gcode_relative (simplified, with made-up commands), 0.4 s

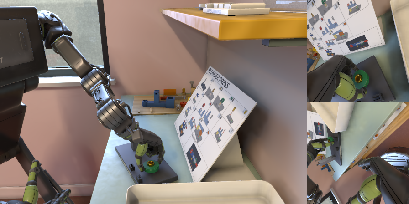R 402 -178 101, -37 91 17, 34 31 -89, 96, tips 15 -12 123, 21 106 124, 4 106 125, -13 107 122, -28 104 102. L 566 53 42, 0 0 -100, -52 -85 0, 29, tips 15 -17 124, 15 -79 125, 7 -43 74, -10 -40 66, -21 -39 60. Base. Camera 859 -511 504, -41 83 -37, 90 43 -3

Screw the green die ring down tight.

T2 G91 G1 X0.4 Y0.1 Z0.6 A0.2 B0.0 C-17.5 S12.7
T2 M100 (thumb) 1.1 -8.1 -1.3
T2 M100 (index) 0.4 8.4 -1.3
T2 M100 (middle) 0.0 0.2 -4.8
T2 M100 (ring) 0.1 0.8 -3.6
T2 M100 (little) 1.2 -0.7 -5.1
